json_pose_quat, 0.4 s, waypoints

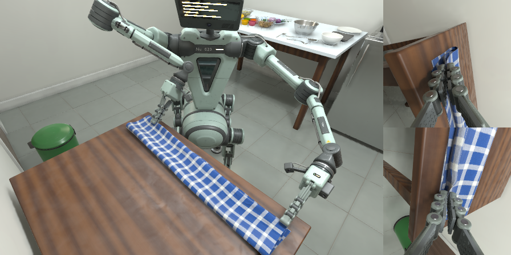R 446 -226 789, 49 -49 -72, 50 -52 69, 2. L 864 173 785, 66 -68 -31, 22 -22 95, 2. Camera 1164 -86 1339, -77 1 -63, -1 100 2
{"right": {"position": [0.446, -0.226, 0.789], "rotation": [0.345, 0.859, 0.349, 0.143], "gripper": 0.002}, "left": {"position": [0.864, 0.173, 0.785], "rotation": [0.544, 0.751, 0.303, 0.220], "gripper": 0.002}}

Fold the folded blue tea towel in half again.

{"right": {"position": [0.451, -0.231, 0.797], "rotation": [0.353, 0.856, 0.349, 0.144], "gripper": 0.000}, "left": {"gripper": 0.000}}
